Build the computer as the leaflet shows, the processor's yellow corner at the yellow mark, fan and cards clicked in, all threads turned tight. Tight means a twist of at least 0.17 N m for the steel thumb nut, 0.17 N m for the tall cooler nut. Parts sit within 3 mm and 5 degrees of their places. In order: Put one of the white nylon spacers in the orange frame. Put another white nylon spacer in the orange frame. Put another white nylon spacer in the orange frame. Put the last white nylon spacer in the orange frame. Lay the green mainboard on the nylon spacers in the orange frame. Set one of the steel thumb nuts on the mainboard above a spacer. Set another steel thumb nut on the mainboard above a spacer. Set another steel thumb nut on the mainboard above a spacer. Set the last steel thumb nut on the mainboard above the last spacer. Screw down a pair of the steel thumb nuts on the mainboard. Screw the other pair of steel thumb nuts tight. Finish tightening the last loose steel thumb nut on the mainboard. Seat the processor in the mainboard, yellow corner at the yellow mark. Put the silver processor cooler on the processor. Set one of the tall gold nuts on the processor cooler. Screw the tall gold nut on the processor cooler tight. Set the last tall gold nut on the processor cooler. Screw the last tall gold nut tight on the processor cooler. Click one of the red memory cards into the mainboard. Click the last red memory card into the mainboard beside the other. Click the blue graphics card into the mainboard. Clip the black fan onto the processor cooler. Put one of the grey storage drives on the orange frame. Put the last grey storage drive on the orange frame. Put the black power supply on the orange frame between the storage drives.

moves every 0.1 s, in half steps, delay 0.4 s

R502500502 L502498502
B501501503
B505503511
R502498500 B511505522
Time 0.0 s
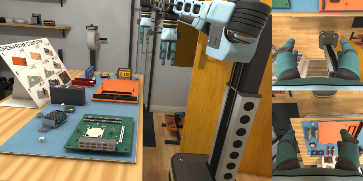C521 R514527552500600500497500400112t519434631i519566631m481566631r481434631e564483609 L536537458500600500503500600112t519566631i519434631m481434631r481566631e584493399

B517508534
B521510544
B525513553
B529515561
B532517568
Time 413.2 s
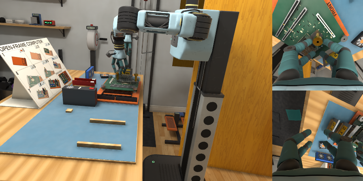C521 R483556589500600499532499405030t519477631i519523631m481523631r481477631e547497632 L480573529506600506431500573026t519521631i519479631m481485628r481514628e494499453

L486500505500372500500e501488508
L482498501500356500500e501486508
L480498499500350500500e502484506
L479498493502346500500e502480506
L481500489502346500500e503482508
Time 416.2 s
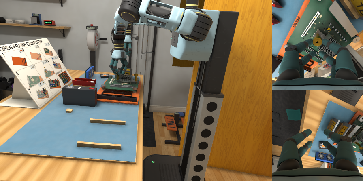C521 R483556589500600499532499405030t519477631i519523631m481523631r481477631e547497632 L479573522504600493586500551020t519517631i519482631m481490629r481510629e496487458

L485498513500654502500e497512492
L489498517500654500500e496518496
L493498519500654500500e496518496
L499498520500656502500e496518494
L504498522500656502500e497516490
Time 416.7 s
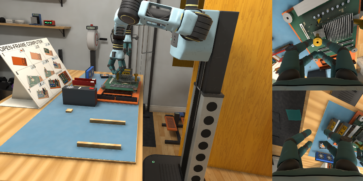C521 R483556589500600499532499405030t519477631i519523631m481523631r481477631e547497632 L474573521496600493590500457019t519517630i519482631m481494627r481507627e495489457

L509498521500656502500e498514494
L513498519500654500500
L517498515500654500500
L521498513500654500500e497522492
L525498508500654502500e498518496
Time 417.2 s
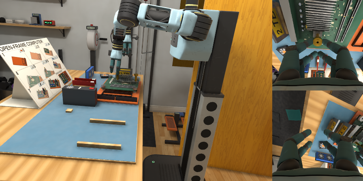C521 R483556589500600499532499405030t519477631i519523631m481523631r481477631e547497632 L472573526491600501490500401019t519517630i519482631m481494627r481507627e495492455

L526496504500654502500e498518498
L526498498500654500500e500518494
L526498494500652500500t500493498i500509497m500502499r500498499e500514496
L521498491500634500500t500498499i500503499m500501500r500499500
L517496489500610500500t500501500i500499500m500499500r500501500
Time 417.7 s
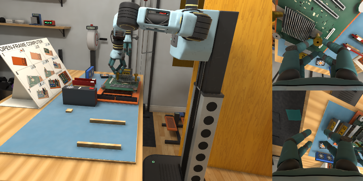C521 R483556589500600499532499405030t519477631i519523631m481523631r481477631e547497632 L475573530497600508406500465019t519518631i519483631m481494627r481507627e494496454

L511498491500572500500t500503500i500497500m500497500r500503500
Lt500503500i500496500m500496500r500504500
hold
Li500499500m500495501r500505501
Lt500499500m500492502r500507502
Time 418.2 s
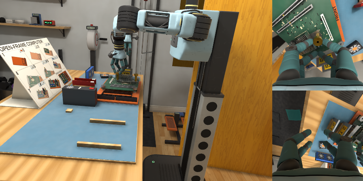C521 R483556589500600499532499405030t519477631i519523631m481523631r481477631e547498632 L479573529505600507421500561021t519519631i519482631m481493628r481508628e494499453

Lt499500500m500491503r500508503
L500498500500486500500m500492502r500507502
L498500502500460500500r500505502
L492502505500428500500m500497501e500494506
L488502505500396500500m500498501r500502501e500490506
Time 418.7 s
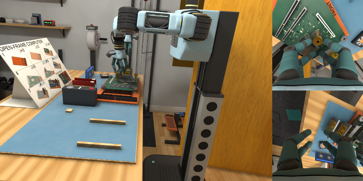C521 R483556589500600499532499405030t519477631i519523631m481523631r481477631e547497632 L480573529506600506432500573027t519522631i519478631m481487628r481513628e494499453

L484500503500376502500e500488506
L482498501500366502500r500501500e501488508
L482498497500362500500e502484504
L482498495502360500500e502482506
L483498491502360500500i500499500e502482506
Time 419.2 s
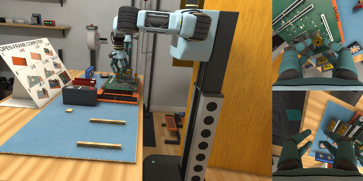C521 R483556589500600499532499405030t519477631i519523631m481523631r481477631e547497632 L478573530504600508411500546027t518522631i519479631m481479631r481521631e494499453

L487498487500360500500e503484508
L489498483500362500500e503486508
L491500481500362500500e503488508
L493498480500370500500t500495500i500505500m500506500r500495500e503488508
L497498482500386500500e503490508
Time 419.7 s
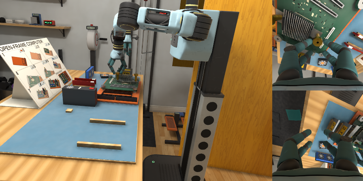C521 R483556589500600499532499405030t519477631i519523631m481523631r481477631e547497632 L474573529496600508413500451027t518522631i519479631m481478631r481522631e494495454

L501500488500432500500i500505500m500506500r500495500
L502500496500492502500t500499500i500501500m500501500r500499500
L504498506500552502500t500496499i500507498m500505498r500495498
L507498512500598500500t500493497i500512496m500509496r500491496e498512496
L509500515500622500500t500491497i500515495m500512495r500488496e498514496
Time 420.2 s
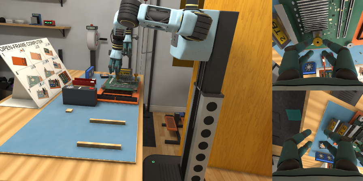C521 R483556589500600499532499405030t519477631i519523631m481523631r481477631e547497632 L472573526491600501489500401022t518519631i519481631m481482631r481519631e495492455

L511500515500634500500i500513495e498516496
L515498513500638500500t500491497i500513495m500506498e498516496
L519498511500640500500e498518496
L521500507500640500500e498520496
L522498504500640500500e498520498
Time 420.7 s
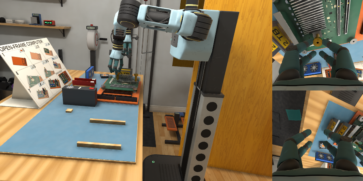C521 R483556589500600499532499405030t519477631i519523631m481523631r481477631e547497632 L472573527492600503467500406019t518518631i519483631m481489629r481512629e494493455

L524498498500640500500e500516494
L524498494500638500500e500514494
L522498492500630500500e500512498
L517498491500612500500e500510498
L513500491500582500500e500508500
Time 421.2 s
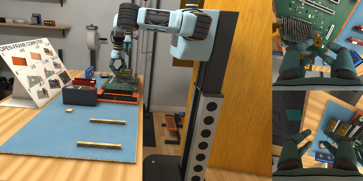C521 R483556589500600499532499405030t519477631i519523631m481523631r481477631e547497632 L475573530498600508403500476018t518517631i519483631m481494628r481507628e494497454

L510498493500548500500
hold
hold
hold
hold
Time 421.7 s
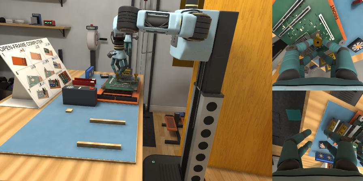C521 R483556589500600499532499405030t519477631i519523631m481523631r481477631e547497632 L479573529505600506425500566018t518517631i519483631m481494628r481507628e494499453

L504500500500496500500t500494498i500510497m500502499r500498499
L504500500500494500500t500498500i500503499m500501500r500499500
L502500500500492500500t500501500i500499500m500499500r500501500
L502498500502492500500t500503500i500497500m500497500r500503500
Lt500504500i500496500m500496500r500504500
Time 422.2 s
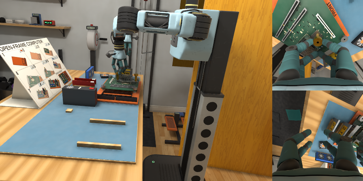C521 R483556589500600499532499405030t519477631i519523631m481523631r481477631e547497632 L479573528506600506432500573018t518517631i519483631m481494628r481507628e494499453

L502498498500490500500
L498500500500470500500t500501500m500492501r500507501
L494500502500442500500m500491502r500508502
L488500505500408502500m500491502r500508502e500494506
L486498505500384502500m500493502r500506502e501488508
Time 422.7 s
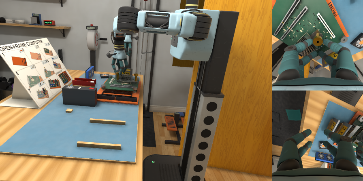C521 R483556589500600499532499405030t519477631i519523631m481523631r481477631e547497632 L480573529506600506429500570025t519521631i519480631m481491628r481510628e494499453

L484498501500368500500e501486508
L484498499502362500500e501484508
L481500493502360500500e502482504
L483500491502360500500e502482506
L485500487500360500500
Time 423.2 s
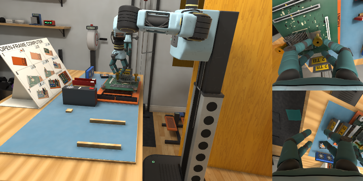C521 R483556589500600499532499405030t519477631i519523631m481523631r481477631e547497632 L477573530501600508403499523027t519522631i519479631m481481630r481519630e494498453

L487496485500360500500
L491498481500358500500r500501500e503486510
L492498478500362500500e503486510
L497498480500376502500e503488508
L499500482500398500500e502492504
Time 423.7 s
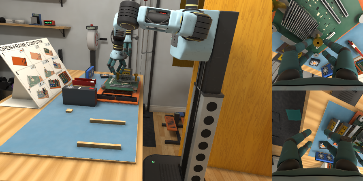C521 R483556589500600499532499405030t519477631i519523631m481523631r481477631e547497632 L473573529494600506428500430027t519522631i519479631m481479631r481521631e494495454

L501500488500434500500m500499500
hold
hold
hold
hold
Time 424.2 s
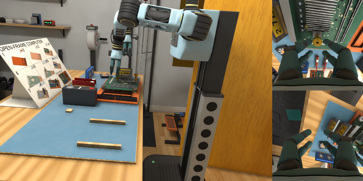C521 R483556589500600499532499405030t519477631i519523631m481523631r481477631e547497632 L472573525491600499509500400027t519522631i519479631m481479631r481521631e495492455

hold
L502498498502500502500t500495500i500504500m500509500r500495500
L502496498502498502500
Li500504500m500504500
L502498498500500500500t500501500i500499500m500504500r500495500
Lt500499500i500501500m500500501r500498500
L502498500500506500500t500486495i500520492m500519492r500482492
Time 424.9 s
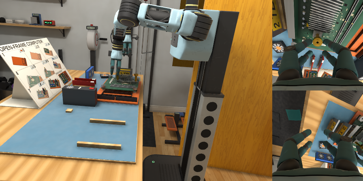C521 R483556589500600499532499405030t519477631i519523631m481523631r481477631e547497632 L472573525491600498517500402025t519521631i519479631m481480631r481521631e495492456

L502498504500528500500t500474487i500538479m500534478r500466479
L503498508500554500500t500467480i500546465m500541465r500459467
L503498510500572500500i500545466m500533471r500467472
L503498510500576500500t500468481m500533471r500466472e500504498
L503498508500556500500i500545465e500502502
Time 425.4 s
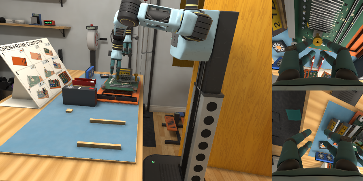C521 R483556589500600499532499405030t519477631i519523631m481523631r481477631e547497632 L472573525491600499517500401020t519518631i519481631m481489630r481512630e495491456

L502498504500532500500e500500504
hold
hold
hold
hold
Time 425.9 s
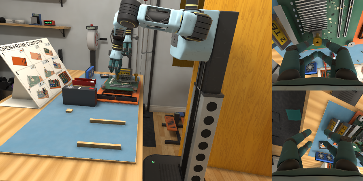C521 R483556589500600499532499405030t519477631i519523631m481523631r481477631e547497632 L472573526491600502478500403016t519516630i519483631m481496627r481505627e495493455

L504498502500524500500
L506498506500550500500
L509498509500582500500
L513498511500600502500
L513498509500602502500e498512500
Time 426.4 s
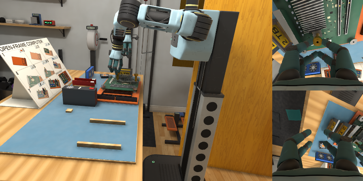C521 R483556589500600499532499405030t519477631i519523631m481523631r481477631e547497632 L472573527492600503468500405016t519516630i519483631m481496627r481505627e495493455

L515498507500588500500e500506498
L510498503500558500500
L506498502500530500500
hold
hold
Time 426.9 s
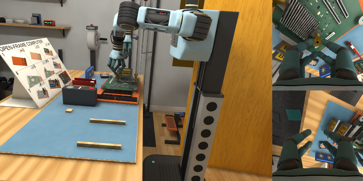C521 R483556589500600499532499405030t519477631i519523631m481523631r481477631e547497632 L473573529494600507421500439016t519515630i519483631m481496627r481505627e494495454

hold
hold
L506498500500524500500
L510498499500546500500
L512498501500564500500
L512498499500566502500
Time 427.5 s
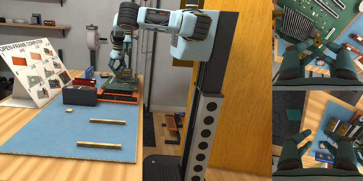C521 R483556589500600499532499405030t519477631i519523631m481523631r481477631e547497632 L474573530496600508411500455016t519515630i519483631m481496627r481505627e494495454

L510498499500548502500
hold
L504498498500510500500
hold
Li501546464
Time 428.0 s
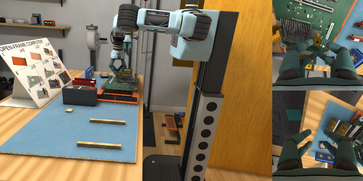C521 R483556589500600499532499405030t519477631i519523631m481523631r481477631e547497632 L475573530498600509402500483016t520515630i519483631m481496627r481505627e494497453

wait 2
Li501546464
L504498496i501546464
Li501546464
Li501546464
Li502545464
Li502546464
Li502546464
Lt498469482i502546464
L506496498500514500500i502546464
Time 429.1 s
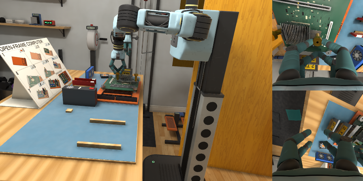C521 R483556589500600499532499405030t519477631i519523631m481523631r481477631e547497632 L476573530499600509400500493016t520515630i519483631m481496627r481505627e494498453

L508498497500534500500i502545464e500496506
L510498497500554500500i502545464e500500504
L512498497500564502500i502546464
L512498495500558502500i502546464
Li502546464
L506498498500518500500i502546464
L504498498i502546464
